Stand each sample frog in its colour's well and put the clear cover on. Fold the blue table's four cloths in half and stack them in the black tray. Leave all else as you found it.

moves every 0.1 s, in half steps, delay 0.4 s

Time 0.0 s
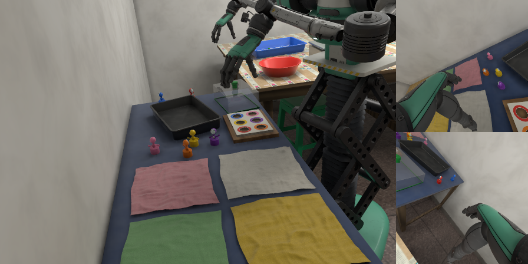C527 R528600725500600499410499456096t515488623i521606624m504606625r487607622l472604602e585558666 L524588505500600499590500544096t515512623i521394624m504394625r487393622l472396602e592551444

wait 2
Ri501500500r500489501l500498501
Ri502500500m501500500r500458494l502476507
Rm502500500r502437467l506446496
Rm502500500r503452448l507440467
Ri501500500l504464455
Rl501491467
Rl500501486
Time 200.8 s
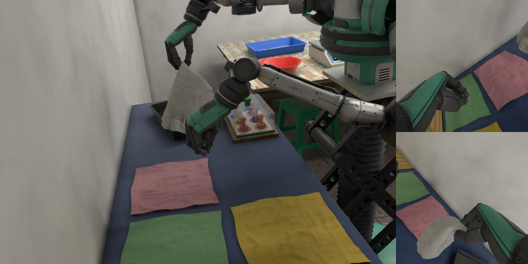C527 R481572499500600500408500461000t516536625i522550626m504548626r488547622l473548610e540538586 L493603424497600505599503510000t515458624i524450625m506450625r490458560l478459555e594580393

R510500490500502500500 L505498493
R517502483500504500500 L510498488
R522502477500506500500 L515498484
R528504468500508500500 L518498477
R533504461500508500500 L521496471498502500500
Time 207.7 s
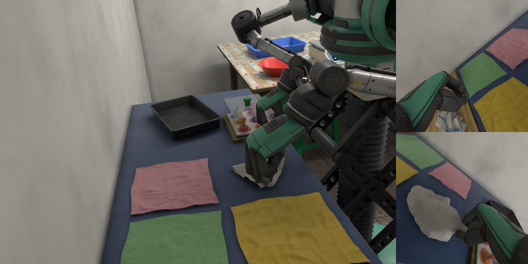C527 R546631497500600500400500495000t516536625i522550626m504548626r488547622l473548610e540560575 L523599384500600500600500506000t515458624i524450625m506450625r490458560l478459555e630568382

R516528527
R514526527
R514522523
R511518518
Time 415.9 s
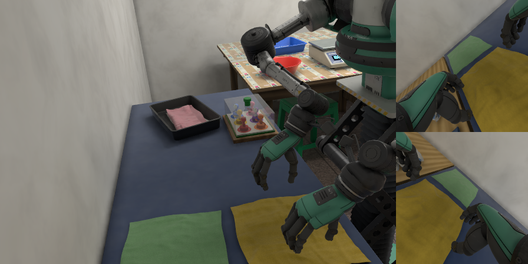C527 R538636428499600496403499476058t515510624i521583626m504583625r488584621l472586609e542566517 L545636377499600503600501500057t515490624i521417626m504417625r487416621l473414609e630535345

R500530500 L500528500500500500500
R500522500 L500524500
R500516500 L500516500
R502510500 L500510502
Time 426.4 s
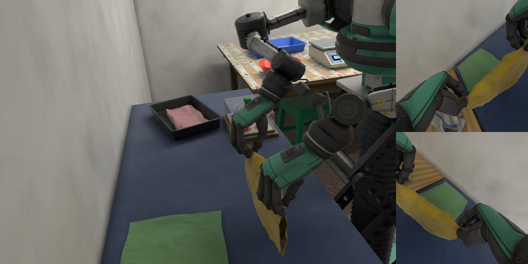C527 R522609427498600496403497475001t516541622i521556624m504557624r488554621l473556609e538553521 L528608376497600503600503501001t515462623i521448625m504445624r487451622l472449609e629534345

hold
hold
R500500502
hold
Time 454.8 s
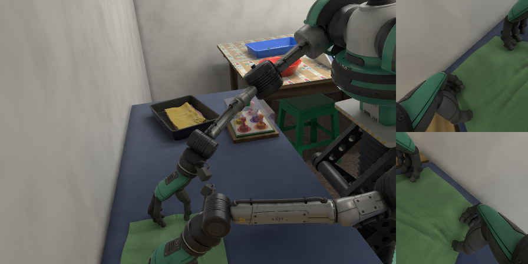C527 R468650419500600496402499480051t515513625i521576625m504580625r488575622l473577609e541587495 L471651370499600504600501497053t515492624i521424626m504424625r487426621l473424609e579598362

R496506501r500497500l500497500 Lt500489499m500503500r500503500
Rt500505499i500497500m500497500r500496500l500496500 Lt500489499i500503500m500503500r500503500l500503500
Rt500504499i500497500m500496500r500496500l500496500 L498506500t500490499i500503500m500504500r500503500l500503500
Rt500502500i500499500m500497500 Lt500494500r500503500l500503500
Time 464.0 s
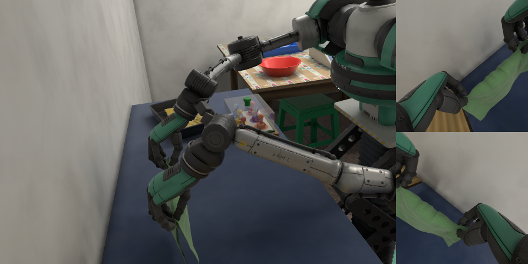C527 R470614428497600496403496477000t516541623i521554625m504557625r488551622l473553609e531569514 L476615380497600504600503499000t516460624i521447625m505448624r487453621l472451609e579590355

R515498576500494498500e515502580 L527500580500494500500
R515498578500492498500e519500578 L527500580500492498500
R515498578500492498500e523498577 L527498580500492498500
R515500578500492500500e528498576 L527500580500494500500
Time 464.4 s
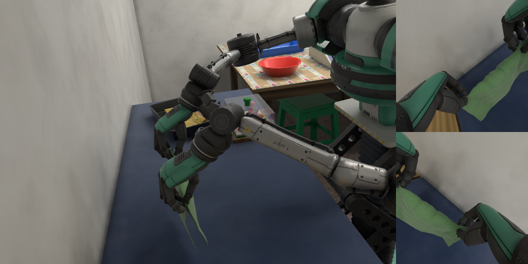C527 R472614441497600495404495473000t516541623i521554625m504557625r488551622l473553609e531570528 L480615393497600503600503503000t516460624i521447625m505448624r487453621l472451609e579592357

R515500576500494500500e530496572 L527500580500494500500
R515500576500494500500 L527500578500494500500
R515500576502492500500 L527498580500494498500
R515498578502492498500 L529500580500494498500
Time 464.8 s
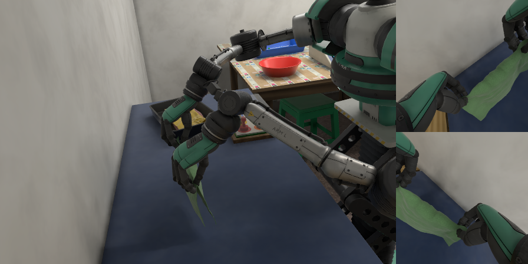C527 R476614456497600495405496469000t516541623i521554625m504557625r488551622l473553609e535570544 L485615409497600503600503509000t516460624i521447625m505448624r487453621l472451609e577595362

R515498578500492498500 L527498580500492500500
R515500578500494500500 L527498580500492500500
R515500576500494500500 L527498580500494500500e471506548
R516500574500494500500 L527500578498494500500
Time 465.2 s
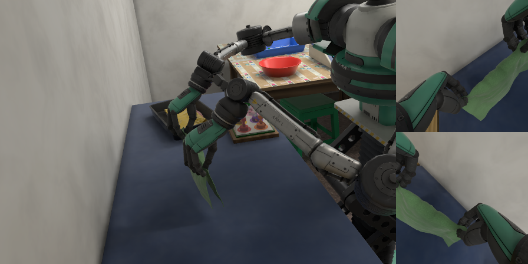C527 R479614471497600495407495464000t516541623i521554625m504557625r488551622l473553609e542569558 L491615425497600503599503513000t516460624i521447625m505448624r487453621l472451609e573599368

R514498569500494498500 L524500573498494500500
R513500563500494498500 L523500567500494500500
R511498555500494500500 L520498560
R510500550500494500500 L517500552500496500500
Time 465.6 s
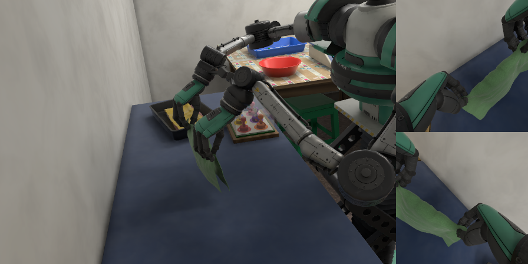C527 R482614487497600495409496460000t516541623i521554625m504557625r488551622l473553609e551568570 L496615441496600503598503518000t516460624i521447625m505448624r487453621l472451609e568601378

R509498544 L515500545500496498500
R508500538500496500500 L514500539500496498500e482490523
R507500530 L511498532500496500500e480484513
R506500523 L510498526e483482507
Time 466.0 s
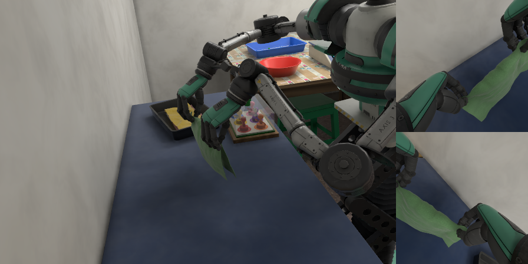C527 R484614499498600495410496456000t516541623i521554625m504557625r488551622l473553609e560565578 L501615454496600503598503521000t516460624i521447625m505448624r487453621l472451609e564602388

R503498517500498498500 L507500517e489488504
R502498513 L504500511e490488500
Le494492499
hold
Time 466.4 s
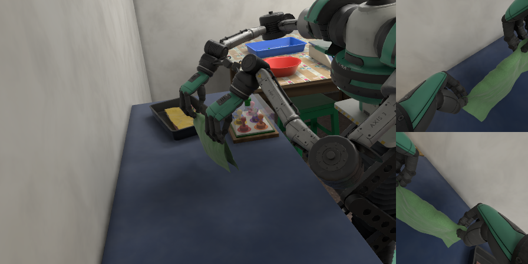C527 R486614506498600494411495454000t516541623i521554625m504557625r488551622l473553609e566563582 L503615461496600503597503524000t516460624i521447625m505448624r487453621l472451609e561601393

hold
hold
hold
hold
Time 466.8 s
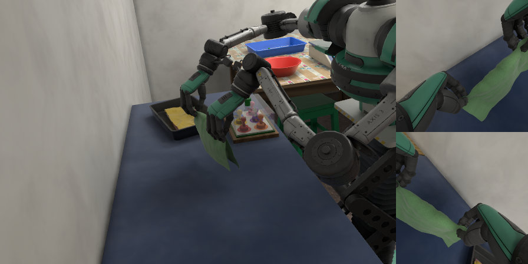C527 R486614508499600494412496453000t516541623i521554625m504557625r488551622l473553609e568563583 L504615463496600503597503524000t516460624i521447625m505448624r487453621l472451609e558599394

hold
hold
hold
hold
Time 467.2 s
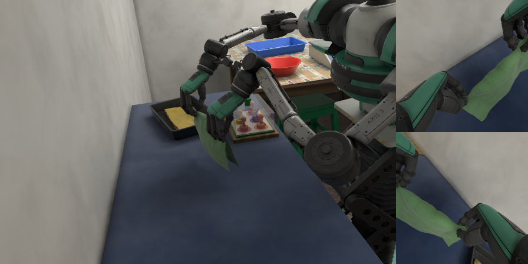C527 R486614508499600495412496453000t516541623i521554625m504557625r488551622l473553609e568562583 L504615463496600503597503524000t516460624i521447625m505448624r487453621l472451609e559599394

hold
R502494500 L500492500e507506507
R502478500502500502500e504496499 L502478500e520508524
R502458500e507490495 L502458500e532502536
R502446500e507486493 L502446502500500502500e538492541
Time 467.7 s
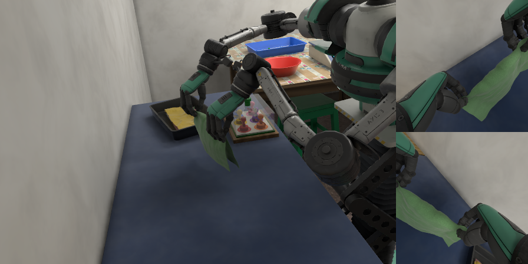C527 R486614508499600495412496453000t516541623i521554625m504557625r488551622l473553609e568562583 L504615463496600503597503524000t516460624i521447625m505448624r487453621l472451609e559599394

R502444502e508484491 L502444500e537486543
R500452500e506486491 L500452500e536484541
R498464500e506488491 L498462500500498500500e538482539
R498480500e506494489 L498478500e541488535
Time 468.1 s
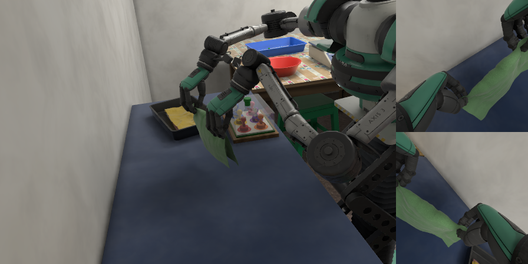C527 R486609508498600495412496453000t516541623i521554625m504557625r488551622l473553609e569562583 L504611463497600503597503524000t516460624i521447625m505448624r487453621l472451609e562600398

Re506506491 L500492500e534500528
L502502500500500500500
hold
R498498500 L498498500
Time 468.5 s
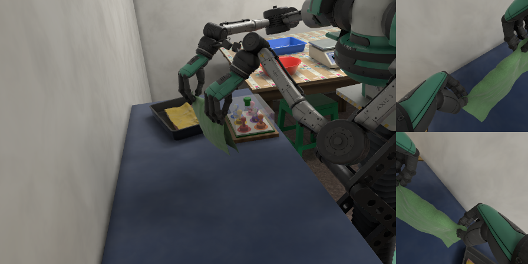C527 R486599508498600495412495453000t516541623i521554625m504557625r488551622l473553609e570559581 L504600463496600503597503525000t516460624i521447625m505448624r487453621l472451609e569596406

hold
hold
hold
B500499500
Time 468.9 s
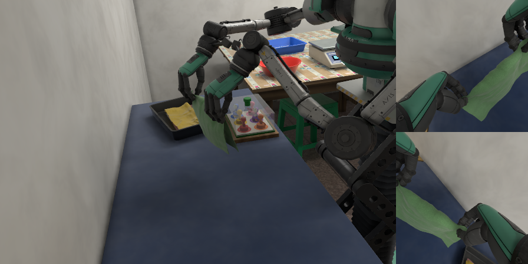C527 R486599508498600495412496453000t516541623i521554625m504557625r488551622l473553609e571559580 L504600463496600503597503525000t516460624i521447625m505448624r487453621l472451609e574596409

B500495500
B499488500
B499481500
B499474500
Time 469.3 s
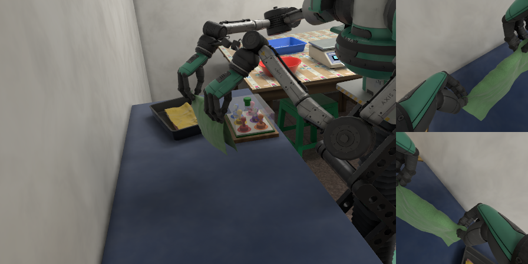C527 R486599508498600495412496453000t516541623i521554625m504557625r488551622l473553609e571559580 L504600463496600503597503525000t516460624i521447625m505448624r487453621l472451609e573596409

B499468499
B498462499
B498457499
B498453500
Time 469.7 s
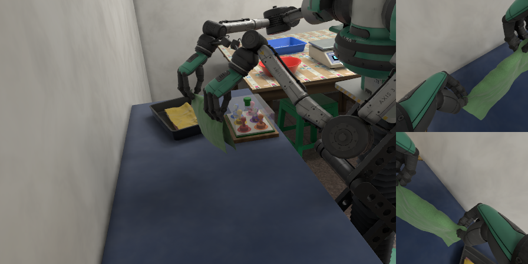C527 R486599511498600495412496453000t516541623i521554625m504557625r488551622l473553609e571559584 L504600466496600503597503525000t516460624i521447625m505448624r487453621l472451609e573596413

B498449500
B498446500
B498443499
B498441499
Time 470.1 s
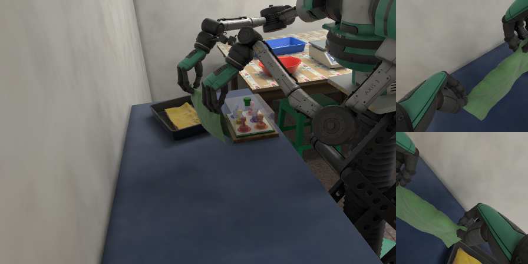C527 R485599526498600495412496453000t516541623i521554625m504557625r488551622l473553609e570559599 L503600481496600503597503525000t516460624i521447625m505448624r487453621l472451609e572596428

B497440499
B497440499
B497440499
B498441499
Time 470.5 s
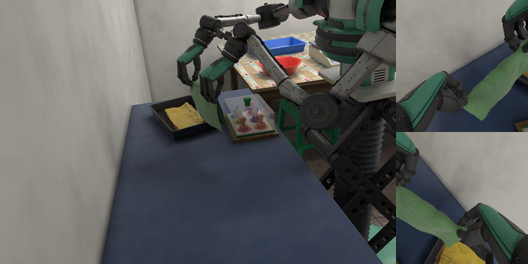C527 R483599548498600495412496453000t516541623i521554625m504557625r488551622l473553609e568559620 L501600503496600503597503525000t516460624i521447625m505448624r487453621l472451609e570596449

B498444500
B498447500
R500498498500500498500 B498450500
B498454499
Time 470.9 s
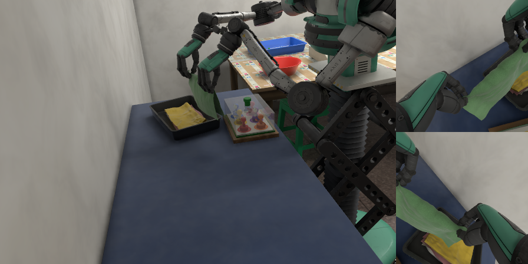C527 R482599572498600495412495454000t516541623i521554625m504557625r488551622l473553609e567559644 L500600527496600503597503524000t516460624i521447625m505448624r487453621l472451609e568596473

B498459499
B498464499
B499470500
B499477500
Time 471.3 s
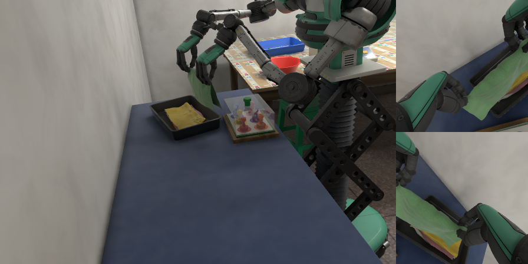C527 R480599594498600495411496454000t516541623i521554625m504557625r488551622l473553609e565559666 L498600549496600503597503524000t516460624i521447625m505448624r487453621l472451609e567596495

B499483500
B499490500
hold
hold
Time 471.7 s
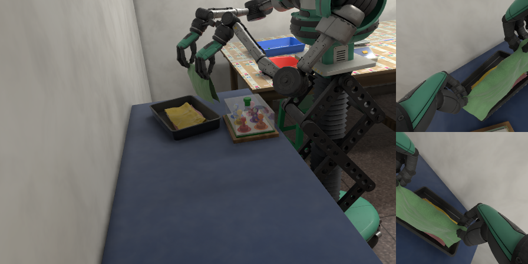C527 R480599610498600495411496454000t516541623i521554625m504557625r488551622l473553609e564559681 L497600565496600503597503524000t516460624i521447625m505448624r487453621l472451609e566596510

hold
hold
hold
hold
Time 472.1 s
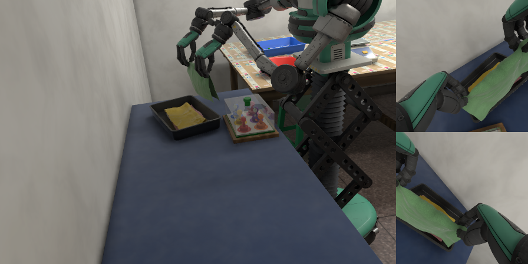C527 R479599614498600495411496454000t516541623i521554625m504557625r488551622l473553609e564559685 L497600569496600502597503524000t516460624i521447625m505448624r487453621l472451609e566596515

hold
hold
hold
hold
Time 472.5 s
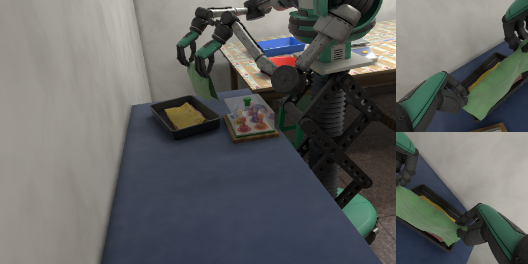C527 R479599614498600495411496454000t516541623i521554625m504557625r488551622l473553609e564559685 L497600569496600503597503524000t516460624i521447625m505448624r487453621l472451609e566596514

hold
R500502500 L500502500
R498516500 L496510499
R494532499 L490522496
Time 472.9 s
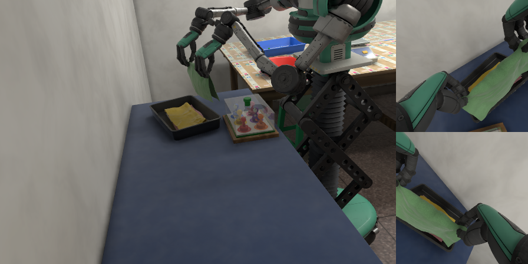C527 R479599614498600495411496454000t516541623i521554625m504557625r488551622l473553609e564559685 L497600569496600503597503524000t516460624i521447625m505448624r487453621l472451609e566596514

R490540496 L489528496
R489540496 L487530496
R489538496 L487530496
R489536496 L485530493
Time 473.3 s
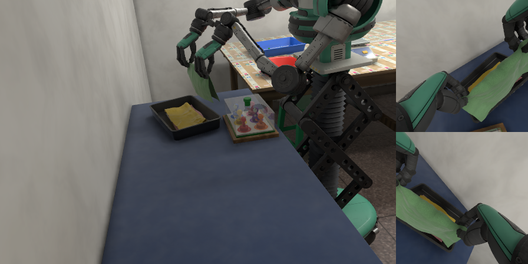C527 R479601614498600495411496454000t516541623i521554625m504557625r488551622l473553609e564560685 L496601569496600503597503524000t516460624i521447625m505448624r487453621l472451609e566596514

R487536496 L487528494
R487536494 L485528493
R485536495 L485530495
R483534493 L483530493
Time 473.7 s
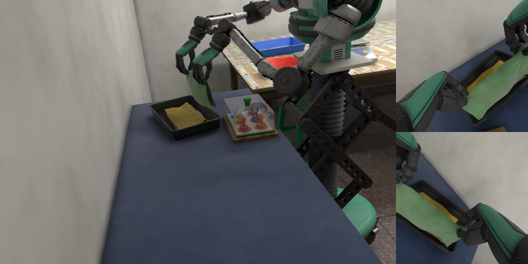C527 R477608613499600495411496454000t516541623i521554625m504557625r488551622l473553609e563563683 L494607568496600503597503524000t516460624i521447625m505448624r487453621l472451609e567597513

R481532493 L483530493
R479530492 L479528490
R475528492 L473530489
R471526489 L466530486
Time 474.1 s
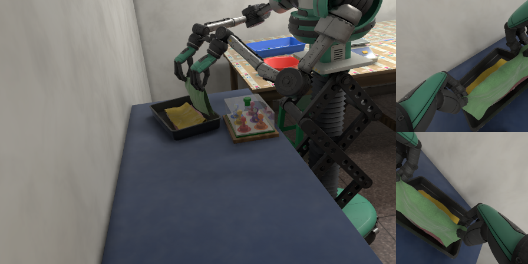C527 R474616612499600495411496454000t516541623i521554625m504557625r488551622l473553609e562566681 L490613567496600503597503524000t516460624i521447625m505448624r487453621l472451609e568598512

R468526486 L462532485
R468526486 L462532485
R472526487 L464532486
R475526490 L468530486
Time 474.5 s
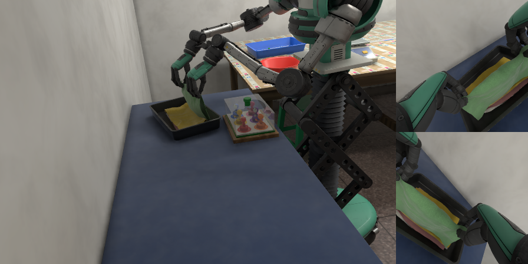C527 R469622610499600495411496454000t516541623i521554625m504557625r488551622l473553609e559570677 L486619565496600503597503524000t516460624i521447625m505448624r487453621l472451609e569598512

R477526490 L472530487
R477526492 L473532489
R479526492 L475530490
R481526493 L479528492
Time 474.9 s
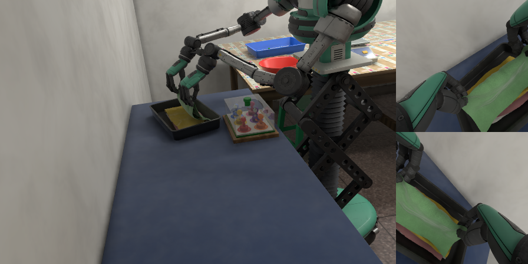C527 R463627608499600495411496454000t516541623i521554625m504557625r488551622l473553609e555573671 L478626562497600502597503524000t516460624i521447625m505448624r487453621l472451609e567597512

R483522493 L481526493
R485520493 L483524493e492494499
R487520494 L483522493e490492498
R489520494 L485522493
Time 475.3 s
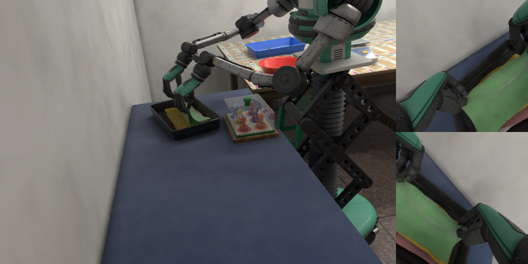C527 R459633606498600495411496454000t516541623i521554625m504557625r488551622l473553609e552576666 L473632560496600503597503524000t516460624i521447625m505448624r487453621l472451609e566596512

R489518496 L485520493
R489518496 L487518494
R490516496 L489516496
R492514497 L492516497
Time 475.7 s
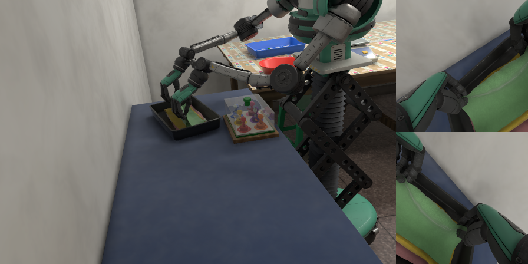C527 R455637605498600495411496454000t516541623i521554625m504557625r488551622l473553609e550578662 L469637558496600503597503524000t516460624i521447625m505448624r487453621l472451609e564595512

L494510497
hold
hold
hold
